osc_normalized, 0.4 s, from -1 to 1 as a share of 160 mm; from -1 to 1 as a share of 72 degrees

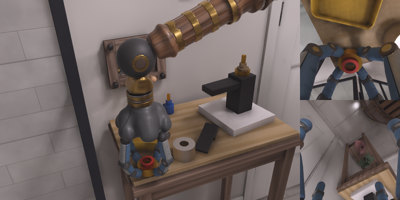R 496 -87 168, 0 0 -100, 0 100 0, 195, tips 0 -110 179, 109 0 179, 0 109 179, -109 0 179. L 570 610 39, 0 0 -100, 31 -95 0, 47, tips 0 34 178, 33 1 178, 0 -33 179, -34 0 178. Base. Camera 112 815 485, 79 -39 -46, -48 -88 -7

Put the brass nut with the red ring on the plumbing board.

[0.000, -0.003, 0.000, 0.000, 0.000, 0.000, -1.00, 0.000, 0.000, 0.000, 0.000, 0.000, 0.000, 0.000, 0.000, 0.000, 0.000, 0.000, 0.000, 0.001, 0.000, -0.025, 0.000, 0.000, 0.000, 0.67, 0.000, 0.000, 0.000, 0.000, 0.000, 0.000, 0.000, 0.000, 0.000, 0.000, 0.000, 0.000, 0.000, 0.000, 0.000]
